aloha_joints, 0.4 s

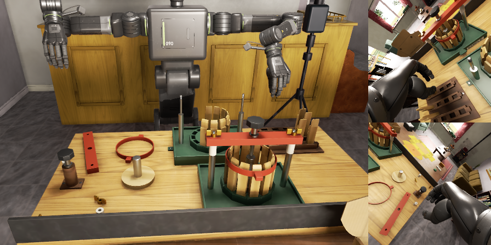R joints 70 87 -46 106 93 -76 5, 411 -435 377, 0 0 -100, 97 25 0, 30, tips 15 24 124, 21 69 125, 4 69 125, -12 70 122, -28 72 109. L joints 103 81 -105 122 61 -64 48, 425 362 250, 0 8 -100, -100 -2 0, 19, tips 15 -29 125, 24 -64 126, 7 -64 125, -10 -40 66, -22 -39 59. Torso joints 376. Base. Camera 1473 -76 674, -88 7 -46, 7 100 0
[1.794, 1.412, -1.824, 2.135, 1.056, -1.116, 0.846, 0.20, 0.015, -0.029, 0.125, 0.024, -0.064, 0.126, 0.007, -0.064, 0.125, -0.010, -0.040, 0.066, -0.022, -0.039, 0.059, 1.215, 1.516, -0.798, 1.843, 1.615, -1.333, 0.083, 0.31, 0.015, 0.024, 0.124, 0.021, 0.069, 0.125, 0.004, 0.069, 0.125, -0.012, 0.070, 0.122, -0.028, 0.072, 0.109, 0.376, 0.000, 0.000, 0.000]

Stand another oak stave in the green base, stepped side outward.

[1.658, 1.475, -1.857, 1.801, 1.230, -0.780, 0.467, 0.21, 0.014, -0.030, 0.125, 0.024, -0.064, 0.126, 0.007, -0.064, 0.125, -0.010, -0.040, 0.065, -0.021, -0.039, 0.059, 1.215, 1.515, -0.798, 1.843, 1.614, -1.333, 0.084, 0.31, 0.015, 0.024, 0.124, 0.021, 0.069, 0.126, 0.004, 0.069, 0.125, -0.012, 0.070, 0.122, -0.027, 0.072, 0.109, 0.376, 0.000, 0.000, 0.000]
